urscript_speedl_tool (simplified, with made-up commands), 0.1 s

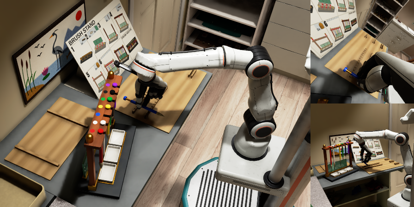R 18 1170 1102, -17 97 -19, 43 25 87, 5, tips 21 54 176, 34 80 178, 8 80 178, -14 58 83, -30 58 75. Base. Camera 2159, 5 73 69, 100 -7 0

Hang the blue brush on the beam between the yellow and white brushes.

speedl(in_tool([-0.043, -0.140, -0.058, -0.14, 0.72, -0.14]), a=5)
rq_move(255)
set_thumb([0.000, 0.000, 0.000])
set_index([0.000, 0.000, 0.000])
set_middle([0.000, 0.000, 0.000])
set_ring([0.000, 0.000, 0.000])
set_little([0.000, 0.000, 0.000])
set_base([0.000, 0.000, 0.00])
